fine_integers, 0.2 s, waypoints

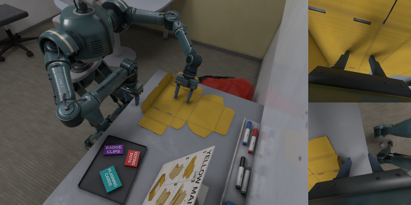R 355 -129 797, 1 1 -100, -100 2 -1, 50. L 557 41 768, -1 -44 -90, 100 -3 0, 59. Base. Camera 773 -712 1531, -31 62 -72, 88 47 3
35493,-12916,79725,-21955,22342,27,5043,55719,4102,76772,19997,19399,-4589,5921,0,0,0

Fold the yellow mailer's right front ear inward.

36787,-12736,79625,-21965,22361,61,5043,55449,4173,74977,20120,19454,-4473,5951,3,-3,-3
